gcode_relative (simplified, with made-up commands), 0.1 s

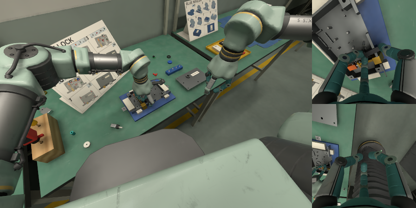R 347 -336 169, 0 0 -100, -100 0 0, 20, tips 0 -12 147, 18 11 147, -18 10 146. L 477 -82 35, 5 -6 -100, -94 -35 -2, 26, tips 0 46 146, 5 -4 146, -9 -3 147. Base. Camera 94 -24 541, 54 -17 -82, -29 -96 0

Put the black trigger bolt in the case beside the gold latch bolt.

T1 G91 G1 X0.0 Y0.0 Z0.0 A0.0 B0.0 C0.0 S19.8
T2 G91 G1 X-0.1 Y-0.5 Z1.0 A0.0 B-0.2 C-0.7 S10.9
